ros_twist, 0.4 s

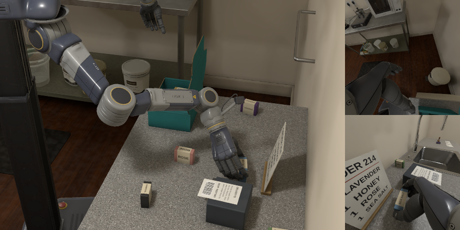R 652 -399 61, 55 -8 -83, -14 -99 0, 59, tips 15 9 125, 21 83 126, 4 83 125, -12 76 122, -28 79 109. L 421 234 240, 31 -21 -93, 13 -95 27, 96, tips 15 12 123, 21 -106 124, 4 -106 125, -13 -107 122, -28 -104 102. Base. Camera 377 -1511 1031, 4 82 -57, 100 -5 0

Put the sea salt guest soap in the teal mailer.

right_twist: {linear: {x: -0.001, y: 0.000, z: 0.172}, angular: {x: 0.00, y: 0.00, z: 0.00}}
right_gripper: {position: 0.044}
right_thumb: {thumb_x: 0.000, thumb_y: 0.000, thumb_z: 0.000}
right_index: {index_x: 0.000, index_y: 0.000, index_z: 0.000}
right_middle: {middle_x: 0.000, middle_y: 0.000, middle_z: 0.000}
right_ring: {ring_x: 0.000, ring_y: 0.000, ring_z: 0.000}
right_little: {little_x: 0.000, little_y: 0.000, little_z: 0.000}
left_twist: {linear: {x: 0.000, y: 0.000, z: 0.000}, angular: {x: 0.00, y: 0.00, z: 0.00}}
left_gripper: {position: 0.096}
left_thumb: {thumb_x: 0.000, thumb_y: 0.000, thumb_z: 0.000}
left_index: {index_x: 0.000, index_y: 0.000, index_z: 0.000}
left_middle: {middle_x: 0.000, middle_y: 0.000, middle_z: 0.000}
left_ring: {ring_x: 0.000, ring_y: 0.000, ring_z: 0.000}
left_little: {little_x: 0.000, little_y: 0.000, little_z: 0.000}
cmd_vel: {linear: {x: 0.000, y: 0.000}, angular: {z: 0.000}}
